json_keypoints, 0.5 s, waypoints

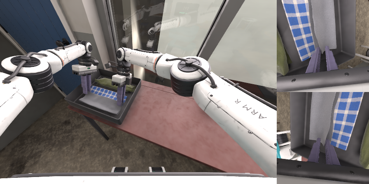R 454 104 839, -43 16 -89, 83 -32 -46, 16. L 542 329 839, -42 16 -89, -83 32 45, 16. Base. Head 0 49. Camera 148 0 1280, 66 0 -75, 0 -100 0
{"right": {"points": [505.4, 84.1, 945.6, 439.2, 109.7, 847.1, 469.5, 97.8, 830.4]}, "left": {"points": [592.7, 309.3, 945.5, 526.9, 334.4, 846.8, 557.1, 322.6, 830.3]}, "base": [0.0, 0.0, 0.000], "head": [-0.002, 0.851]}

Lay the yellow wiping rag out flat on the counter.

{"right": {"points": [509.2, 82.1, 979.0, 460.3, 101.0, 869.5, 492.8, 88.3, 858.9]}, "left": {"points": [597.7, 307.7, 979.7, 548.8, 326.2, 870.2, 581.2, 313.4, 859.6]}}
